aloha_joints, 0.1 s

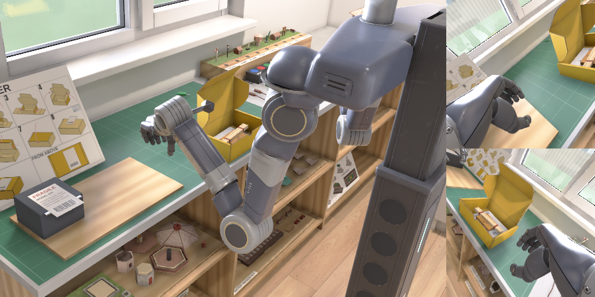R joints 56 29 -5 93 56 -108 -51, 421 -388 893, 10 25 -96, 87 46 20, 38, tips 15 20 124, 21 74 125, 4 73 125, -12 74 122, -27 76 109. L joints 27 15 -24 113 31 -81 -12, 485 133 892, 13 -24 -96, -91 36 -21, 38, tips 15 -20 125, 21 -73 125, 4 -73 125, -13 -73 122, -28 -76 109. Torso joints 547. Base. Camera -335 981 1572, 52 -69 -50, -78 -62 6
[0.469, 0.259, -0.425, 1.970, 0.542, -1.419, -0.212, 0.39, 0.015, -0.020, 0.125, 0.021, -0.073, 0.125, 0.004, -0.073, 0.125, -0.013, -0.073, 0.122, -0.028, -0.076, 0.109, 0.979, 0.500, -0.088, 1.621, 0.985, -1.893, -0.897, 0.40, 0.015, 0.020, 0.124, 0.021, 0.074, 0.125, 0.004, 0.073, 0.125, -0.012, 0.074, 0.122, -0.027, 0.076, 0.109, 0.547, 0.000, 0.000, 0.000]

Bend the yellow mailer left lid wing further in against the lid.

[0.466, 0.252, -0.429, 1.985, 0.531, -1.423, -0.204, 0.39, 0.015, -0.021, 0.125, 0.021, -0.073, 0.125, 0.004, -0.073, 0.125, -0.013, -0.073, 0.122, -0.028, -0.076, 0.109, 0.987, 0.500, -0.084, 1.617, 0.991, -1.899, -0.905, 0.40, 0.015, 0.020, 0.124, 0.021, 0.074, 0.125, 0.004, 0.073, 0.125, -0.012, 0.074, 0.122, -0.027, 0.076, 0.109, 0.547, -0.013, -0.020, 0.000]
